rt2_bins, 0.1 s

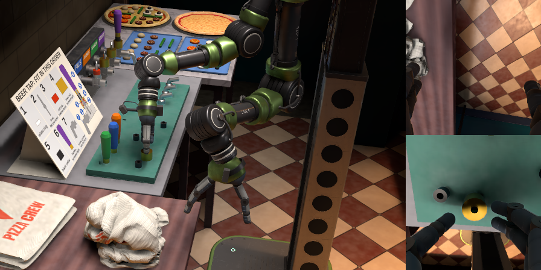R 442 158 54, 0 0 -100, 17 -98 0, 45, tips 0 -32 145, 12 30 146, -12 30 147. L 183 517 102, 10 17 -98, -100 -1 -10, 126, tips 0 75 145, 12 -74 147, -12 -74 147. Base. Camera 107 1697 994, 9 -86 -50, -99 -14 6

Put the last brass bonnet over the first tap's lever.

0 128 127 123 128 128 128 164 128 128 128 128 128 128 128 128 128 128 128 128 128 128 128 0 128 128 128 128 128 128 128 128 128 128 128 128
